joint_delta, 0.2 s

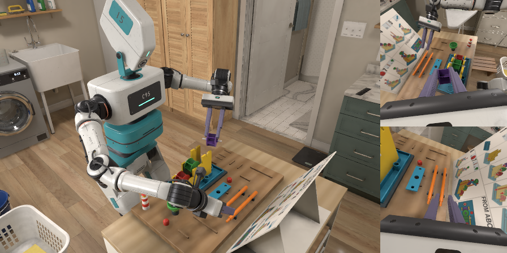R joints 73 31 -58 47 -75 75 -81, 670 -178 94, 22 68 -70, 97 -12 19, 26. L joints 71 37 -48 109 -91 79 -4, 480 23 228, 23 -66 -71, -94 -33 1, 35. Torso joints 323. Camera 987 -792 832, -52 69 -51, 81 59 -3

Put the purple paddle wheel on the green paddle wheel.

L503470503456552517399490
